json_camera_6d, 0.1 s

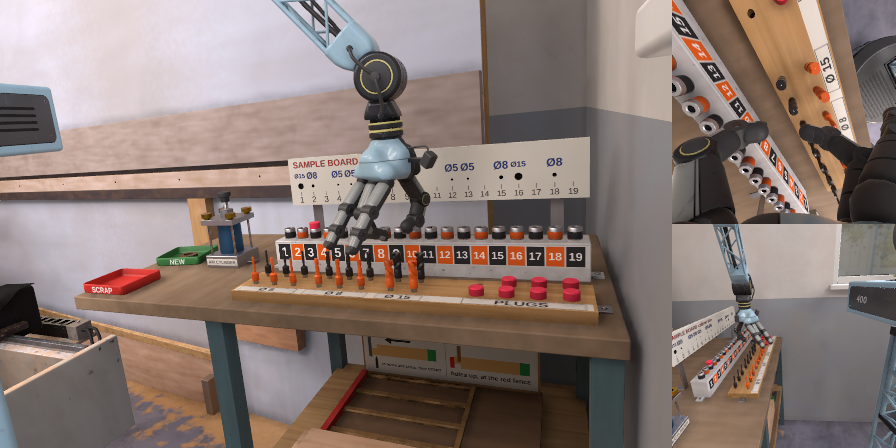R 108 20 881, 11 97 21, -79 22 -58, 37, tips 0 -31 158, 30 124 157, 0 29 160, -30 124 157. Base. Camera 311, -10 -97 -20
{"arm": {"position": [0.108, 0.020, 0.881], "rotation": [0.605, 0.101, -0.790, -0.788, 0.216, -0.577], "gripper": 0.037, "thumb": [0.000, -0.031, 0.158], "index": [0.030, 0.124, 0.157], "middle": [0.000, 0.029, 0.160], "ring": [-0.030, 0.124, 0.157]}, "base": [0.000, 0.000, 0.000]}

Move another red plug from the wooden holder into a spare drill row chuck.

{"arm": {"position": [0.147, 0.034, 0.841], "rotation": [0.660, 0.082, -0.747, -0.742, 0.230, -0.630], "gripper": 0.037, "thumb": [0.000, -0.032, 0.158], "index": [0.030, 0.124, 0.157], "middle": [0.000, 0.029, 0.160], "ring": [-0.030, 0.124, 0.158]}, "base": [0.000, 0.000, 0.000]}
